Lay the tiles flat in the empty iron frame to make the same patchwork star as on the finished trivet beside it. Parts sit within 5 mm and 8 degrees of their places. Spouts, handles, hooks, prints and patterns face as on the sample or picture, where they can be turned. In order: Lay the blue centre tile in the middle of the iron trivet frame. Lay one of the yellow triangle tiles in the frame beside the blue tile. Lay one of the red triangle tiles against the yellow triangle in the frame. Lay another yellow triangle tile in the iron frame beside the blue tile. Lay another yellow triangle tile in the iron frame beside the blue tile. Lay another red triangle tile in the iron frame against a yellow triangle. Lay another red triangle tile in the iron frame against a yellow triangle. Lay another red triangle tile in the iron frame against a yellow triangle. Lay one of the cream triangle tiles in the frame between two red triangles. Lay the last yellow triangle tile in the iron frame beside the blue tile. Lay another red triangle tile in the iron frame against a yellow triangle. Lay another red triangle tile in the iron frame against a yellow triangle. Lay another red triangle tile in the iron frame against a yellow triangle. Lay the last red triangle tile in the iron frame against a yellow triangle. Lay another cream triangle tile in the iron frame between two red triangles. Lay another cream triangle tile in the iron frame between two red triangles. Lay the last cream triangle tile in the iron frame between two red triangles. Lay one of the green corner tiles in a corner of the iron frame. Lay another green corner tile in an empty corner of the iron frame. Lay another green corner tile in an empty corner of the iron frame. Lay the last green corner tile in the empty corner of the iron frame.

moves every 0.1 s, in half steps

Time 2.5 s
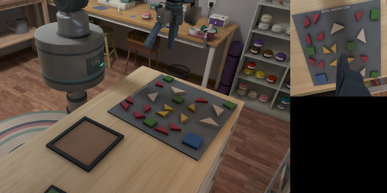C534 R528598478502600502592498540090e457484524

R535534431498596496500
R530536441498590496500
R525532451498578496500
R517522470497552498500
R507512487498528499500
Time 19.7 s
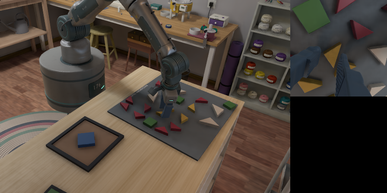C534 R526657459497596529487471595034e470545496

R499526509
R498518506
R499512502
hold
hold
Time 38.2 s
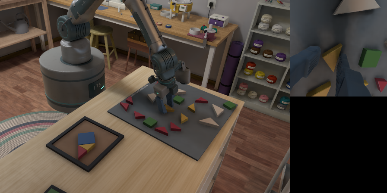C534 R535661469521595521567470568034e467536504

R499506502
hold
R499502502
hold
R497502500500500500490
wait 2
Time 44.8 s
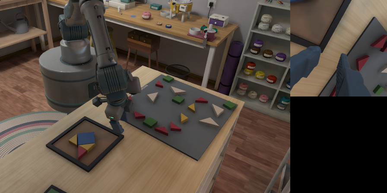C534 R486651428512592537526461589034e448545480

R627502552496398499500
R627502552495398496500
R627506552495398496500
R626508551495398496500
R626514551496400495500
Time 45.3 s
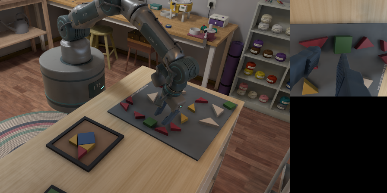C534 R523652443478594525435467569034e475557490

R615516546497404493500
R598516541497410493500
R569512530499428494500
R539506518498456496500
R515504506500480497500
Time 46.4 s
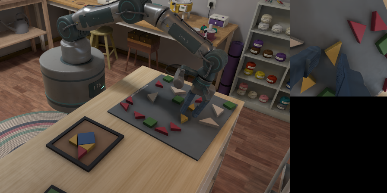C534 R547655452472596503405471508034e489565501

R494500498
hold
hold
hold
R495514504
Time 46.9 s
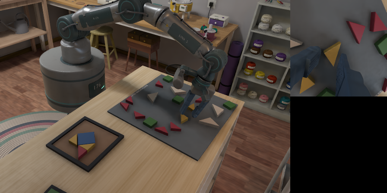C534 R546655452472596503405471508034e489565501

R490526503
R489530502
R489526502
R493520503
R496514502
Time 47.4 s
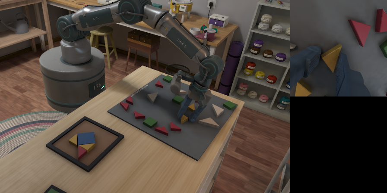C534 R545661452471596504405471508034e489565500

hold
hold
hold
R499500502498500499490
hold
hold
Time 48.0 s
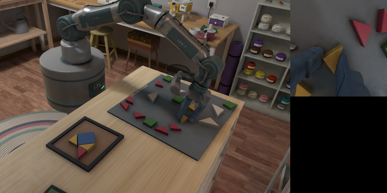C534 R545662452472596503404472508028e489565500

hold
R497494500
R497484500500500500496
R493474500
R490470497
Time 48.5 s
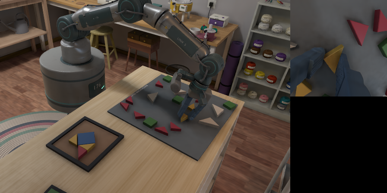C534 R545659452472596503404472508027e489564501

R471468489502498501500
R442472478500496503500
R413478467500492503500
R393484457499488504500
R380490451500486507500
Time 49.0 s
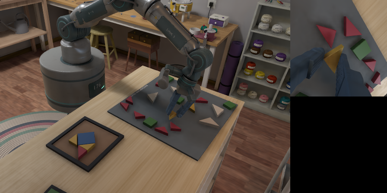C534 R528652445470595501405470503027e479552499

R376496450500486507500
R376500450500486507500
R376502450500486507500
R376502450500486507500
R376504450497486508500
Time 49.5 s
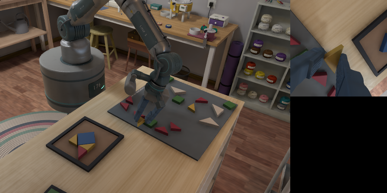C534 R496652431465594497407465491027e464542494

R376506450497486508500
R377510451498486506500
R388510454498488506500
R405510461498488506500
R433508474498490506500
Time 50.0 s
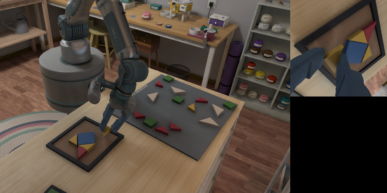C534 R466654418461592492410460481027e451538489

R461506486
R484502496498496503500
R496500499499498502500
hold
hold
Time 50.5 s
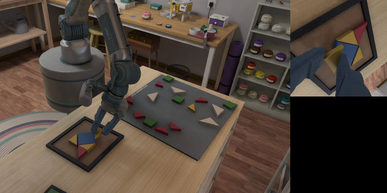C534 R461655416459591490412458478027e449538488

hold
hold
hold
R501502506
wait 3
R499508502499500502500
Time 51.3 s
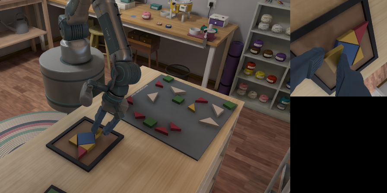C534 R461655416459591490412458478027e450538488

R499518502
R499528502
R499530502
R499524502
R498514503
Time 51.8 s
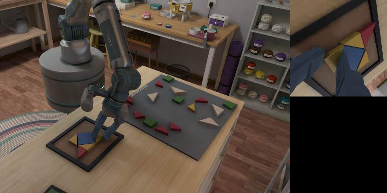C534 R461661416459590490412457478027e451541486

R498506503
R498504503
hold
R499502502
hold
hold
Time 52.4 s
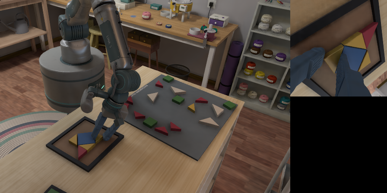C534 R461662416459591490412458478027e451541485

R499502502499500502510
R499502502499500502503
R499494502
R500486503
R502472504
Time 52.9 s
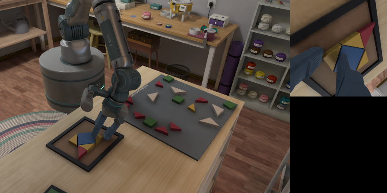C534 R461660416458590489412457478030e451541486

R506464509500498500500
R521464525501492498504
R544470544501482496500
R568478563502468494500
R584488578503454492500
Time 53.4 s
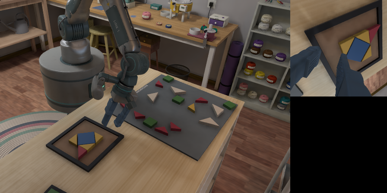C534 R470652424462591485415459466034e452533495

R595500588507446490500
R599510591508442489500
R592516584508444489500
R578516573509448491500
R556514552507460493500
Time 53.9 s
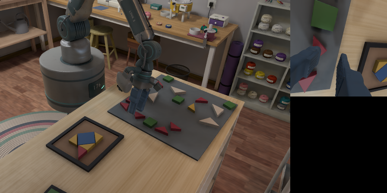C534 R495654447481595475442469425034e457527509

R532508531505474496500
R512506514502488497500
hold
R497502500501500498500
hold
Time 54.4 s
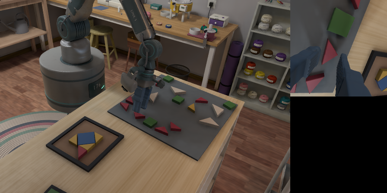C534 R498655450485596475448471420034e458526511

hold
R497514498
R495526494
R494530491
R495524494
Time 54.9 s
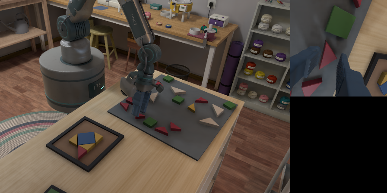C534 R497659448485596476448471420034e459528509

R496518499
R497512500
hold
R499504502
R499502502
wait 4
R497502500
hold
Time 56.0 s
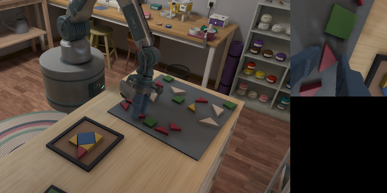C534 R497662448485596475448471420034e460529507

hold
hold
R499500502500500500490
hold
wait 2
R497496500
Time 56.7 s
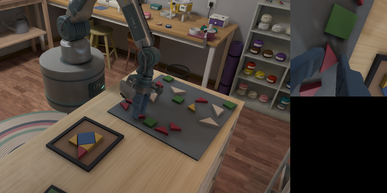C534 R497662448485596476448471420027e460529507

R497484500500500500496
R497474498
R493468493
R479470478500506500500
R462474458500514500500
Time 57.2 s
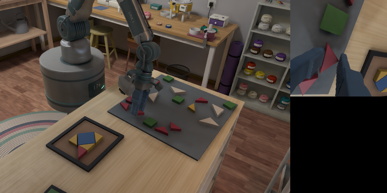C534 R495655445484596476446471421027e457527509

R443478432499526502500
R426486415499536502500
R417494403498542503500
R414502401496544502500
R416508400496546502500
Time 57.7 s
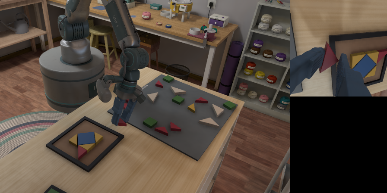C534 R477652423477596482425470441027e450531496

R416512400498546503500
R422514410498544503500
R433514425498540503500
R453510446496532502500
R472506470496520502500
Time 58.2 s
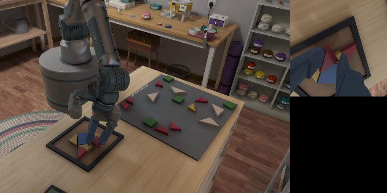C534 R459655401470595492409469473027e445543480

R488502489
R497502498499502502500
hold
hold
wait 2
R499498504
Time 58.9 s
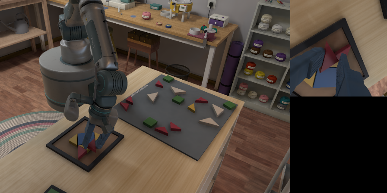C534 R457656399469595492408468477027e445545479

R501498506
hold
hold
hold
R499510502499500502500
